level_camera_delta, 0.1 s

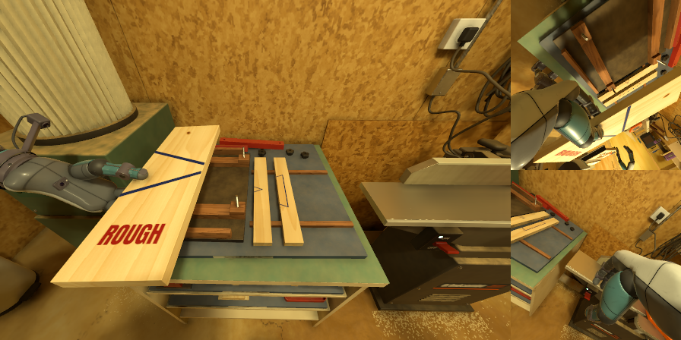R 502 225 110, 1 100 0, 0 0 100, 50, tips 21 23 154, 30 93 155, 6 94 154. L -212 225 232, 99 -13 1, -13 -99 0, 13, tips 22 -41 153, 31 -74 154, 6 -74 153. Base. Head 0 40. Camera 1260, 0 64 77, 100 0 0

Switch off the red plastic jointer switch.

R500500500t500500500m500500500 L500499500500500499488t503468487i497521491m501509496 B500500500 E500500
